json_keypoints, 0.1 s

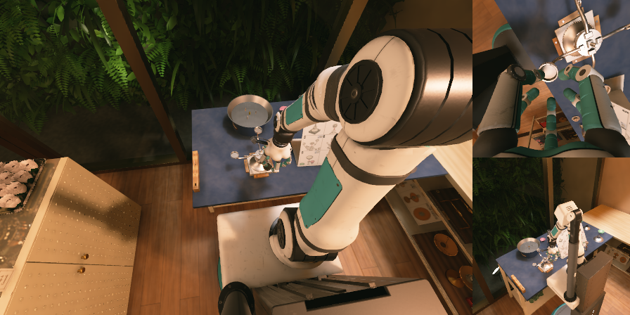R 381 -36 212, 0 1 -100, 17 -98 -1, 47, tips 0 -31 147, 31 -10 146, 18 26 146, -19 26 147, -30 -9 147. Base. Camera 9 178 896, 52 -8 -85, -14 -99 0
{"arm": {"points": [381.0, -37.7, 332.0, 374.9, -3.3, 212.3, 386.6, -69.4, 211.6], "thumb": [0.0, -31.1, 146.6], "index": [30.6, -9.9, 146.4], "middle": [18.5, 25.7, 146.4], "ring": [-18.6, 25.9, 147.0], "little": [-29.8, -9.5, 147.1]}, "base": [0.0, 0.0, 0.000]}

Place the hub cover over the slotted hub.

{"arm": {"points": [377.3, -86.7, 337.7, 371.2, -54.4, 218.0, 382.2, -116.5, 217.3], "thumb": [0.0, -30.1, 146.6], "index": [29.6, -9.9, 146.4], "middle": [18.5, 24.7, 146.4], "ring": [-17.6, 23.9, 146.0], "little": [-27.8, -8.5, 146.1]}, "base": [-0.1, 0.1, 0.000]}
